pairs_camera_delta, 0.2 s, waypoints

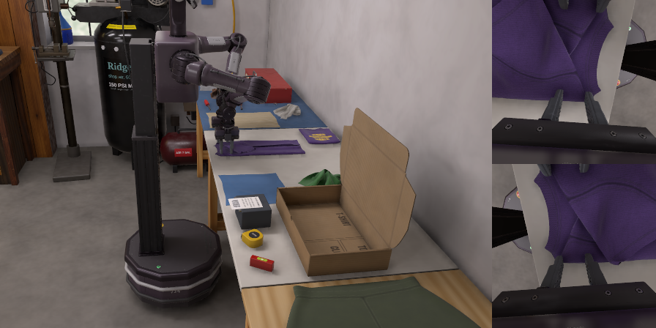R -95 -63 2134, -5 87 49, 98 -4 17, 36. L -118 -122 2253, -2 93 38, -99 4 -17, 36. Base. Camera 902, 4 -90 -43

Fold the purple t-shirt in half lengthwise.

R: position x=+1 y=+7 z=+7 rotation rx=+1.3 ry=+0.0 rz=+0.0 grip=+3 | L: position x=+0 y=+9 z=+4 rotation rx=-1.2 ry=+0.0 rz=-0.3 grip=+3 | base forward=+0 left=+0 turn_left=+0.0
